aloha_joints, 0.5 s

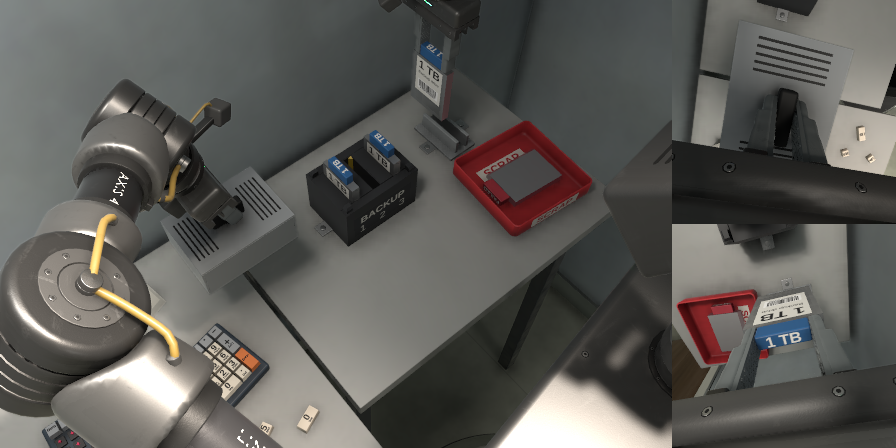R joints 128 33 -126 92 -76 31 61, 556 -324 239, 0 0 -100, 99 -15 0, 47. L joints 124 14 -127 85 -41 43 75, 582 79 231, -5 -33 -94, -99 15 0, 15. Torso joints 672. Camera 102 324 968, 40 -37 -84, -72 -69 -5
[2.164, 0.243, -2.222, 1.492, -0.719, 0.747, 1.303, 0.14, 2.236, 0.576, -2.205, 1.600, -1.318, 0.539, 1.070, 0.43, 0.672]

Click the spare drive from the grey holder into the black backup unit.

[2.166, 0.244, -2.221, 1.493, -0.720, 0.748, 1.303, 0.00, 2.264, 0.340, -2.137, 1.540, -1.281, 0.657, 1.265, 0.34, 0.671]
